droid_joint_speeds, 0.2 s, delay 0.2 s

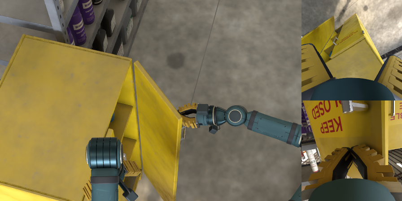R joints 74 68 80 112 -33 18 -60, 593 -204 1119, 59 76 -26, -79 61 0, 0. L joints -11 0 23 80 -18 110 29, 363 149 1494, 0 0 -100, 0 100 0, 87. Torso joints 194. Camera -53 249 2702, 42 -22 -88, -49 -87 -2

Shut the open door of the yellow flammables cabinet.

[-0.42, -0.20, -0.31, 0.12, 0.03, -0.49, 0.18, 1.00, 0.00, 0.00, 0.00, 0.00, 0.00, 0.00, 0.01, 0.00, 0.000]
